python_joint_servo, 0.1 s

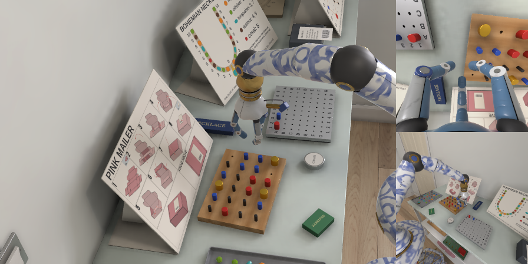R joints 1 45 -45 88 34 61 -96, 507 -264 901, 0 -2 -100, 74 67 -1, 31, tips 0 -24 147, 20 12 147, -20 12 147. Torso joints 498. Camera 641 924 2017, 1 -74 -67, -99 7 -10
arm.servo_j([0.013, 0.787, -0.790, 1.529, 0.591, 1.071, -1.674])
arm.gripper.move(0.031)
arm.move_thumb(0.000, -0.024, 0.147)
arm.move_index(0.020, 0.012, 0.147)
arm.move_middle(-0.020, 0.012, 0.147)
torso.move(0.498)

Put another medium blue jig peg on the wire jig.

arm.servo_j([-0.028, 0.810, -0.775, 1.517, 0.610, 1.059, -1.625])
